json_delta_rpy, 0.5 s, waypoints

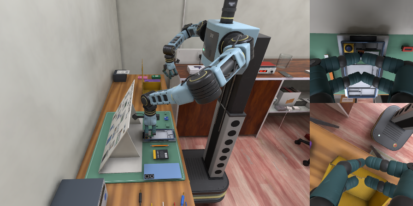R 271 -290 141, -12 -7 -99, -51 86 0, 0, tips 1 0 133, 19 13 106, -19 13 105, -19 -12 105. L 442 225 40, 0 -1 -100, 1 -100 1, 0, tips 19 8 108, 19 -9 109, -19 -7 108, -19 6 108. Base. Camera 458 913 676, -5 -84 -54, -100 5 2

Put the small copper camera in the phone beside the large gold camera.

{"right": {"position": {"x": 0.2, "y": -0.5, "z": -0.2}, "rotation": {"roll": 0.1, "pitch": 0.0, "yaw": 0.0}, "thumb": {"thumb_x": -0.1, "thumb_y": -0.1, "thumb_z": 0.0}, "index": {"index_x": 0.0, "index_y": 0.1, "index_z": 0.0}, "middle": {"middle_x": 0.0, "middle_y": 0.5, "middle_z": -0.2}, "ring": {"ring_x": 0.0, "ring_y": 0.5, "ring_z": 0.4}}, "left": {"position": {"x": 1.7, "y": 5.0, "z": -15.8}, "rotation": {"roll": 0.6, "pitch": -0.3, "yaw": 0.0}, "thumb": {"thumb_x": 0.0, "thumb_y": -2.7, "thumb_z": -1.8}, "index": {"index_x": 0.0, "index_y": 4.2, "index_z": -2.5}, "middle": {"middle_x": 0.0, "middle_y": 2.3, "middle_z": -1.5}, "ring": {"ring_x": 0.0, "ring_y": -2.4, "ring_z": -1.9}}, "base": {"forward": -0.1, "left": 0.1, "turn_left": 0.0}}
